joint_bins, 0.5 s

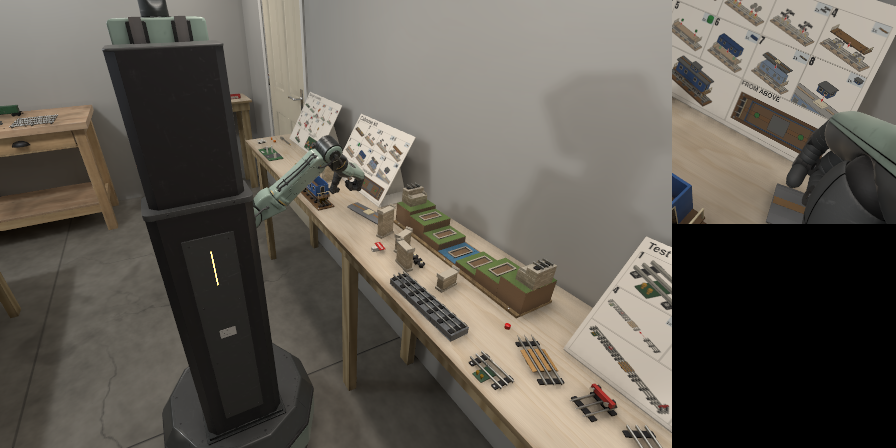R joints 98 15 114 25 -95 0, 128 -533 88, 32 5 -94, 14 -99 -1, 26, tips 22 24 130, 22 86 131, 7 52 89, -13 48 80. Torso joints 634. Base. Camera -1053 45 692, 79 -36 -50, -42 -91 -1

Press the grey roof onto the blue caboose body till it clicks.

160 154 75 149 136 81 38 128 131 128 128 128 127 129 128 128 128 128 128 128 128 128 128
